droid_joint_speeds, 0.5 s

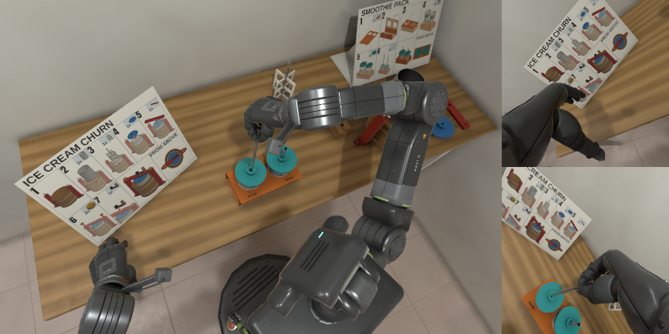R joints 144 44 -88 112 -78 89 -121, 415 -128 345, 0 -1 -100, 98 20 -1, 0, tips 16 40 125, 21 53 125, 3 54 126, -13 47 121, -27 49 110. L joints 97 81 -56 136 86 -86 45, 379 283 195, 0 0 -100, -99 17 0, 96, tips 15 12 123, 21 -104 125, 4 -106 125, -13 -107 121, -28 -104 102. Torso joints 191. Base. Camera 170 149 949, 29 -32 -90, -62 -78 8

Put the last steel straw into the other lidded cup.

[-0.06, 0.01, -0.01, 0.07, -0.04, -0.07, 0.01, 1.00, 0.000, 0.000, 0.000, 0.000, 0.000, 0.000, 0.000, 0.000, 0.000, 0.000, 0.000, 0.000, 0.000, 0.000, 0.000, 0.00, 0.00, 0.00, 0.00, 0.00, 0.00, 0.00, 0.00, 0.000, 0.000, 0.000, 0.000, 0.000, 0.000, 0.000, 0.000, 0.000, 0.000, 0.000, 0.000, 0.000, 0.000, 0.000, 0.000, 0.000, 0.000, 0.000]
